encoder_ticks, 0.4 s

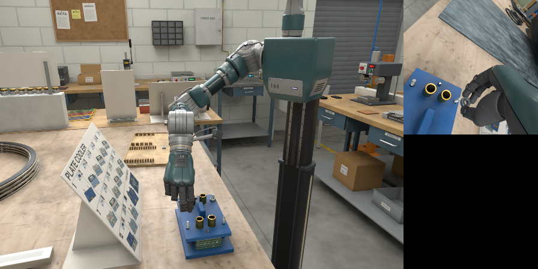R joints 52 24 -59 86 51 -60 3, 603 31 124, 3 0 -100, 68 74 2, 11, tips 15 33 125, 25 61 126, 7 58 126, -10 41 61, -22 40 55. Torso joints 873. Base. Camera 1042 529 545, -67 -67 -32, -71 71 0
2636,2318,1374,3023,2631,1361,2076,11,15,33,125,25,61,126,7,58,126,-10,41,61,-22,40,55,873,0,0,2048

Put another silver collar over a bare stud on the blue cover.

2637,2290,1366,2974,2634,1388,2042,0,16,40,123,23,56,125,6,55,125,-10,41,61,-21,40,55,873,0,0,2048
